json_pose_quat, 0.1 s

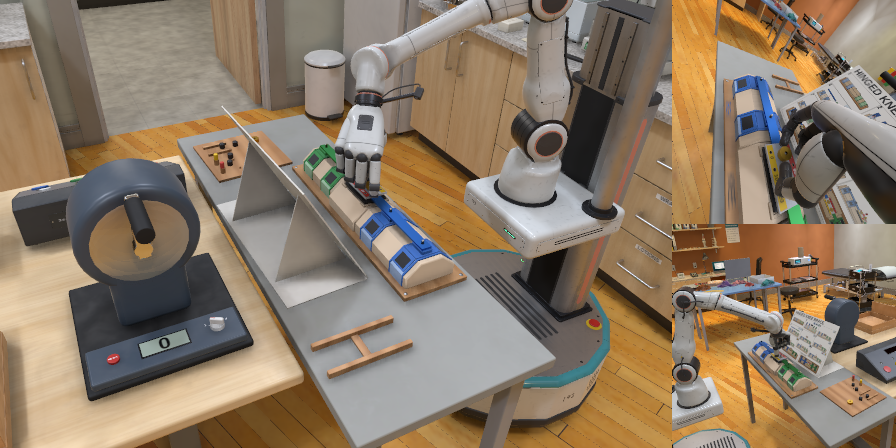R 553 0 91, 0 3 -100, 57 82 3, 12, tips 16 42 154, 33 89 156, 9 62 100, -14 58 89, -31 57 79. Base. Camera 1107 1013 825, -34 -73 -59, -91 41 2
{"arm": {"position": [0.553, 0.000, 0.091], "rotation": [0.004, -0.301, -0.953, -0.016], "gripper": 0.012, "thumb": [0.016, 0.042, 0.154], "index": [0.033, 0.089, 0.156], "middle": [0.009, 0.062, 0.100], "ring": [-0.014, 0.058, 0.089], "little": [-0.031, 0.057, 0.079]}, "base": [0.000, 0.000, 0.000]}

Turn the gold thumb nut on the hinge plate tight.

{"arm": {"gripper": 0.011, "thumb": [0.010, 0.043, 0.154], "index": [0.039, 0.087, 0.156], "little": [-0.030, 0.057, 0.079]}}
